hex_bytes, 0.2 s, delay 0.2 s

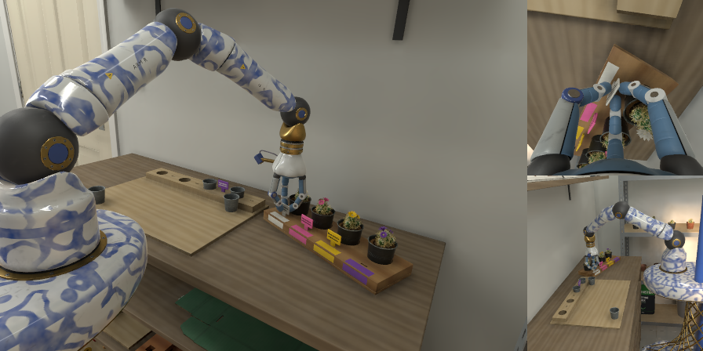R 79 376 836, -3 100 -3, 83 4 56, 13, tips 0 -15 147, 12 8 147, -12 8 146. Base. Camera 435, 2 33 94, 100 -5 0

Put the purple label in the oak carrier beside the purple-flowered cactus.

8607DC7268027FE7E4E81800800800800800800800800800800800800
